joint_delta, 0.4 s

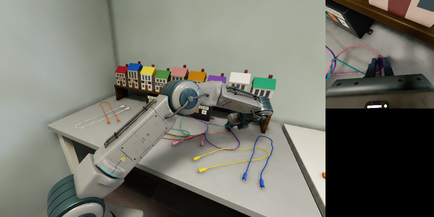R joints 42 50 -20 62 58 71 -98, 595 -458 28, 60 24 -77, 38 -92 1, 18. Torso joints 310. Base. Camera -112 -253 430, 88 19 -43, 21 -98 1

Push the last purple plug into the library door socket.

R493508485505515501490500 B500500500
